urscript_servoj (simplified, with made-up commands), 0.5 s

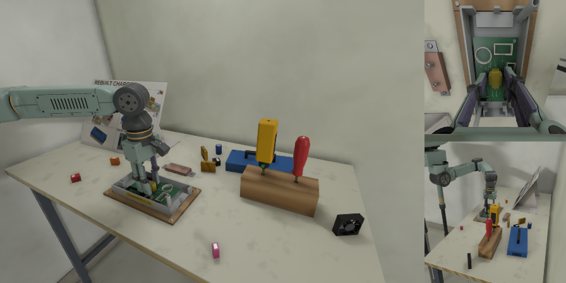R joints -72 97 85 130 82 89 32, 587 42 838, 0 0 -100, -100 0 0, 35. Torso joints 618. Base. Camera 274 -333 1182, 80 42 -43, 46 -89 -3
servoj([-1.2617, 1.6946, 1.4831, 2.2751, 1.4239, 1.5593, 0.5518])
rq_move(181)
set_torso([0.618])
set_base([0.000, 0.000, 0.0000])

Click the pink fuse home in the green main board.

servoj([-1.2577, 1.7093, 1.4239, 2.2694, 1.3750, 1.5932, 0.5411])
set_torso([0.617])
